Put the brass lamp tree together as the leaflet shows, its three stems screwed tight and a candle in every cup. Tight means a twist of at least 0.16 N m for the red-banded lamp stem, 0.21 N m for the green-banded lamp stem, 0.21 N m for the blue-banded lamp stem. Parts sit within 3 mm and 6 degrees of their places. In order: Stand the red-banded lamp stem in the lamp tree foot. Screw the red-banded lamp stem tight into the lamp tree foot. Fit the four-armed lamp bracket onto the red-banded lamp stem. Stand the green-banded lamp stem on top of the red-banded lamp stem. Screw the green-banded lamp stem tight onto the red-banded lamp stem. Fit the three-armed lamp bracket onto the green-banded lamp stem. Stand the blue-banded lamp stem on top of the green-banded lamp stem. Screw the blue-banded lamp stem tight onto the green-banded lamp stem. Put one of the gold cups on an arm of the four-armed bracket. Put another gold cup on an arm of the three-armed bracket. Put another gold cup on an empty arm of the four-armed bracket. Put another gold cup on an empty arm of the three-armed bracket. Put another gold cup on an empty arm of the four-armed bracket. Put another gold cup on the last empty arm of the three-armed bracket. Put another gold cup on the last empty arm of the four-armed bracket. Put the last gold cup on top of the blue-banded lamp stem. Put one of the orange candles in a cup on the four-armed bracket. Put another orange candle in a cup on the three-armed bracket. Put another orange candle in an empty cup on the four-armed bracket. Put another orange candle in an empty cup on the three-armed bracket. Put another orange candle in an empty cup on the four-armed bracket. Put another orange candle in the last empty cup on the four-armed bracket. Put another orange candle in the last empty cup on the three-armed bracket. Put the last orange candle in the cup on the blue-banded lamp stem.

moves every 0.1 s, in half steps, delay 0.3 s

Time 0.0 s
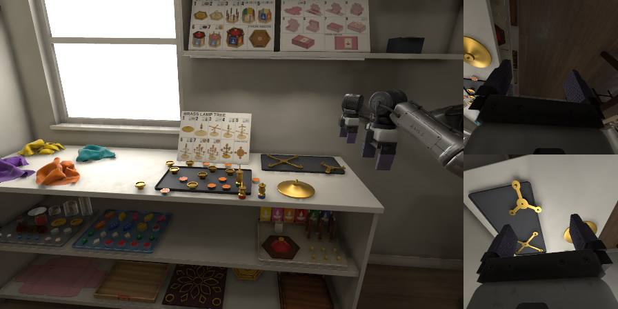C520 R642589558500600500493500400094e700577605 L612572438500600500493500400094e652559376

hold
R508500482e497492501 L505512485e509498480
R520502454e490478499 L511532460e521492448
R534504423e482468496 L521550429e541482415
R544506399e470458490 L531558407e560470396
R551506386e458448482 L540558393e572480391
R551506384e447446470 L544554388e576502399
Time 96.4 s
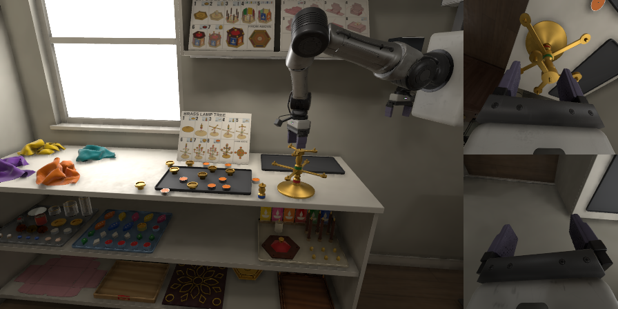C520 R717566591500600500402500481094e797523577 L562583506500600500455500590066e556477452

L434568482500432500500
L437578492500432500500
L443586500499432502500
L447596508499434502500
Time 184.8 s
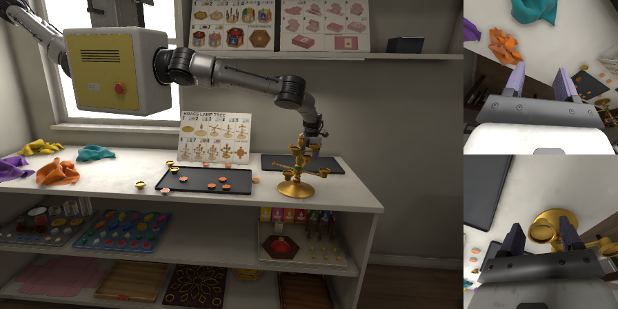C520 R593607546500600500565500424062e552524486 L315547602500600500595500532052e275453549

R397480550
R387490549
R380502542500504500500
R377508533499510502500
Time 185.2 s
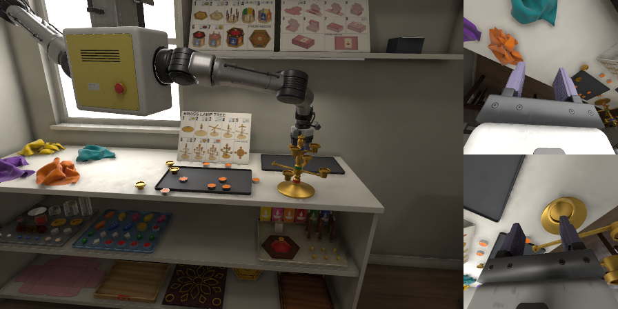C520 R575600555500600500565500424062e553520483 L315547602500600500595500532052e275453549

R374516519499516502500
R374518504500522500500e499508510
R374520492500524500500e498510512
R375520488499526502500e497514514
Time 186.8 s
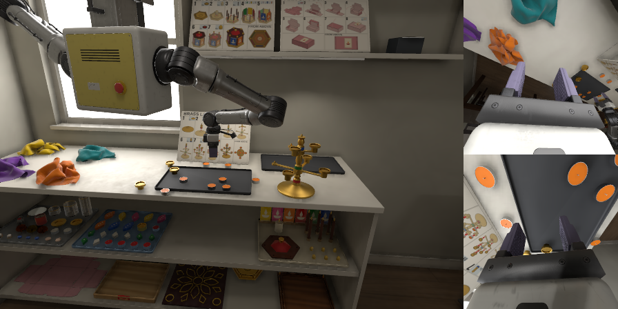C520 R468613558500600500494500400062e538551512 L315547602500600500595500532052e275452549

R380542500500524500500
R384546499500522500500
R403542499500518500500
R429534498500512500500
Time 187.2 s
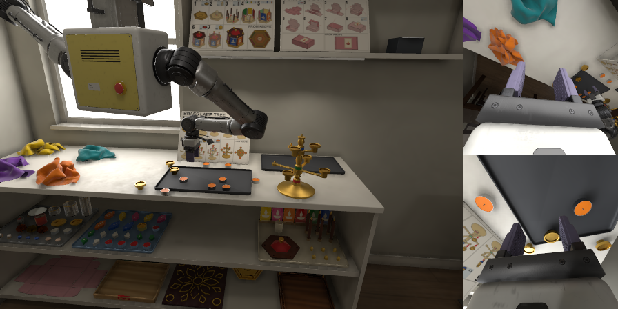C520 R443621558500600500475500403062e520567524 L315547602500600500595500532052e275453549

R465518499500506500500
R489506501
hold
hold
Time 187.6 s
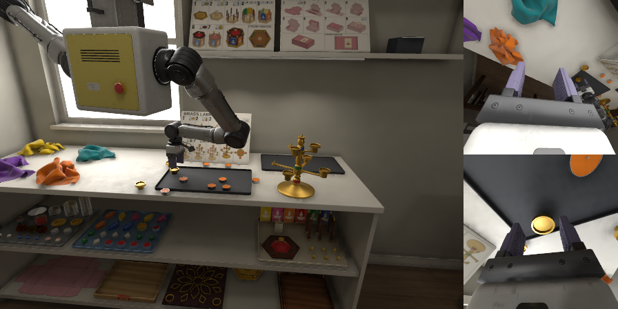C520 R430627558501600500467500405062e506576528 L315547602500600500595500532052e275453549

R500510500
R500522500
R501528498
R499526497
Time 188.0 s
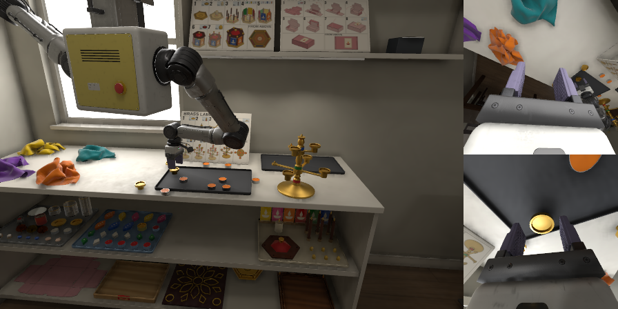C520 R430628558500600500468500405062e505576528 L315547602500600500595500532052e275453549

R500520500
R499514502
hold
hold
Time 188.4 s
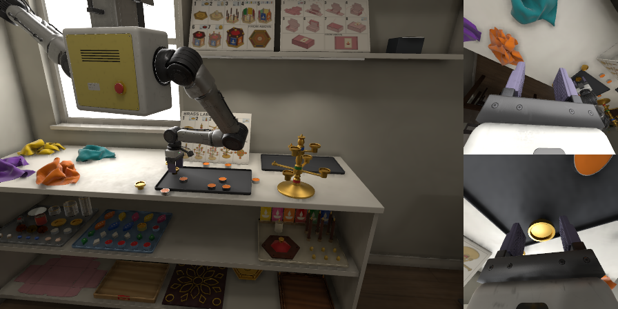C520 R430633558500600500468500405062e505578526 L315547602500600500595500532052e275453549

hold
R500500500500500500480
hold
hold
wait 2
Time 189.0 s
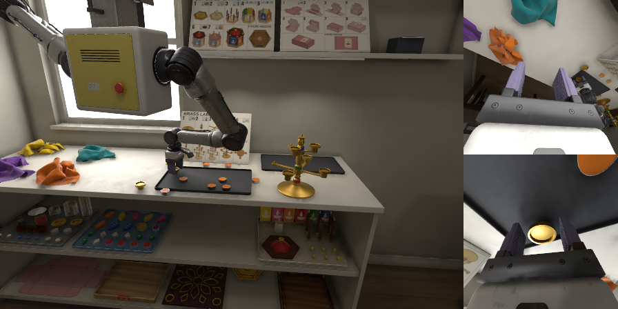C520 R430634558500600500468500405062e504578526 L315547602500600500595500532052e275453549

hold
hold
hold
R509490499
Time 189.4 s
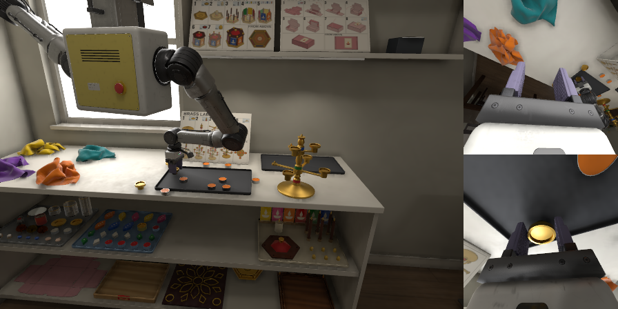C520 R430634558500600500468500405047e504578526 L315547602500600500595500532052e275453549

R522472497
R547456497500506500500
R578446494500514500500
R598442490500520500500
R605440489500524500500
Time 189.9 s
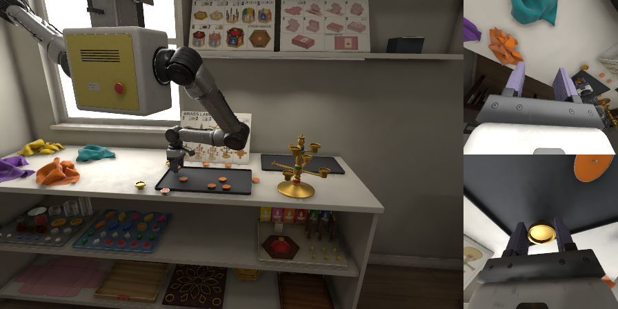C520 R437627558500600500465500406047e509575525 L315547602500600500595500532052e275453549

R605442489500526500500e585438448
R606446487500528500500e580434442
R608450485500532500500e575432434
R609452482498532499500
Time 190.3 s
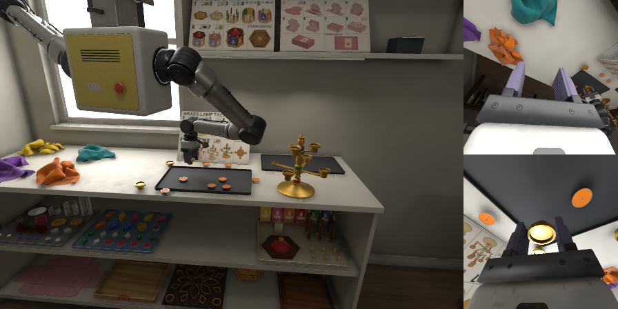C520 R459615555500600501449500414047e527564515 L315547602500600500595500532052e275453549

R612454480498534499500
R613458478500536500500
R611462476500536500500
R612464474500536500500
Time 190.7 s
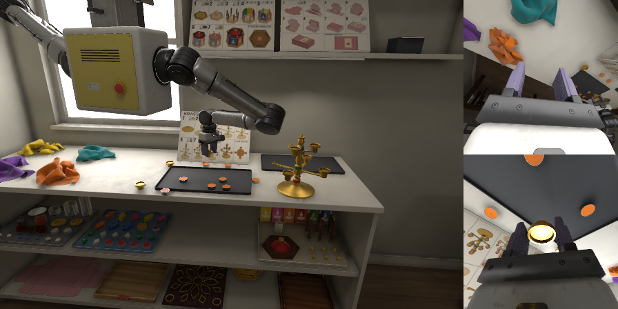C520 R483605551500600500429500429047e542549500 L315547602500600500595500532052e275453549

R611462476500536500500
R611458478500536500500
R610452480500536500500
R610450480500536500500
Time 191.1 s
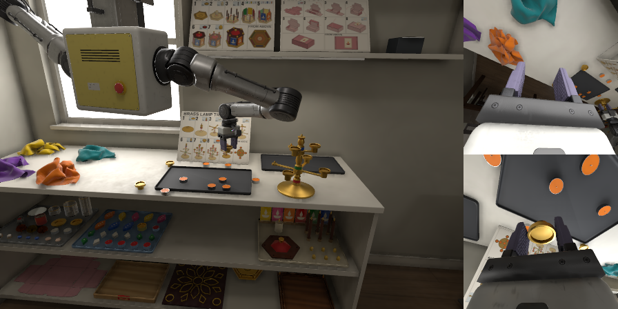C520 R504598546500600500415500448047e550531482 L315547602500600500595500532052e275453549

R609450482498534499500
R609450482498532499500
R609454482501532498500
R613460478501530498500
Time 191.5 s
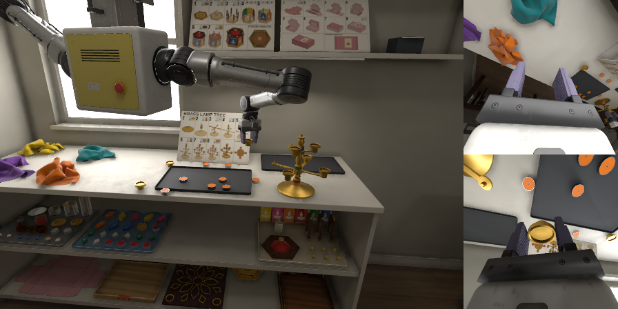C520 R527587542499600500404499472047e552514469 L315547602500600500595500532052e275453549

R615474477500528500500
R614488475500526500500
R602504473500522500500
R580514476501516498500
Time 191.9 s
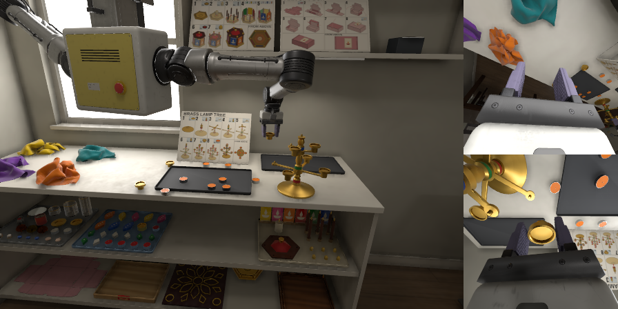C520 R551579538499600500400499494047e550504461 L315547602500600500595500532052e275453549

R552516484501510498500
hold
hold
hold
